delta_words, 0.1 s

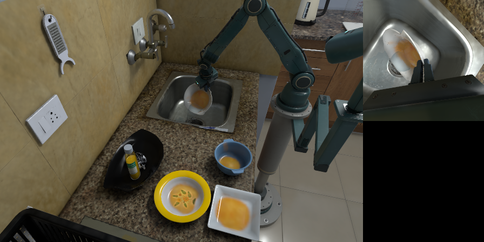R 120 714 1022, 10 92 37, 83 -29 48, 5. Camera 1589, -2 68 73, 100 2 0

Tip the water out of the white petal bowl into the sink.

R left 2 up 12 near 5 tipaway 7 tipright 7 close 5
